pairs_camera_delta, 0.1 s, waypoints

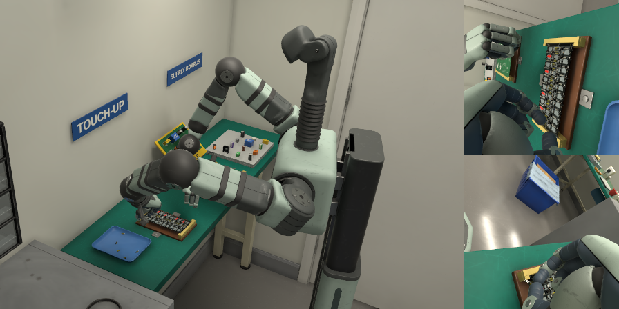R -126 168 1685, -6 87 50, 14 50 -86, 0, tips 14 32 90, 16 44 92, 5 37 58, -8 35 51. L -269 194 1581, -40 66 64, -69 25 -68, 4, tips 14 -27 90, 15 -52 92, 6 -36 62, -8 -34 55. Base. Camera 1049, 8 -87 -49

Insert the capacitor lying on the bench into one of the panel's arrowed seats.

R: position x=-8 y=+6 z=-11 rotation rx=-1.8 ry=-16.8 rz=+3.1 thumb thumb_x=+1 thumb_y=+3 thumb_z=-1 index index_x=+0 index_y=-3 index_z=-2 middle middle_x=+0 middle_y=+0 middle_z=+0 ring ring_x=+0 ring_y=+0 ring_z=+0 | L: position x=+0 y=+0 z=+0 grip=+1 thumb thumb_x=+0 thumb_y=+0 thumb_z=+0 index index_x=+0 index_y=+1 index_z=+0 middle middle_x=+0 middle_y=+0 middle_z=+0 ring ring_x=+0 ring_y=+0 ring_z=+0 | base forward=+0 left=+0 turn_left=+0.0
